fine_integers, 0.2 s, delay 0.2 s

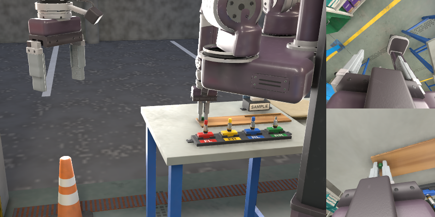R 376 -351 24, 1 0 -100, -79 -61 0, 14. L 323 432 357, 0 0 -100, 0 -100 0, 94. Base. Camera -262 970 562, 50 -80 -33, -85 -53 1
37579,-35119,2352,-28185,13837,-88,1352,32330,43233,35693,-31416,-4,25,9400,0,0,0

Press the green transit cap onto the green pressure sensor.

37570,-35142,2754,-28212,13790,-78,7,32337,43218,35696,-31414,-3,12,9400,-7,5,1
